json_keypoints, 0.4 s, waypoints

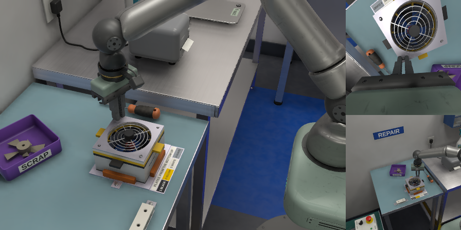R 582 165 896, 0 0 -100, 39 92 0, 7. Base. Camera 191 894 1586, 24 -72 -65, -95 -32 0
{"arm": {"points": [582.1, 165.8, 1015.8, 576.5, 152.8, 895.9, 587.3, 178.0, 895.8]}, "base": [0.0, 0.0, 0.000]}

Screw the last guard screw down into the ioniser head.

{"arm": {"points": [582.4, 165.5, 1015.8, 572.6, 161.7, 895.9, 591.3, 169.0, 895.8]}}
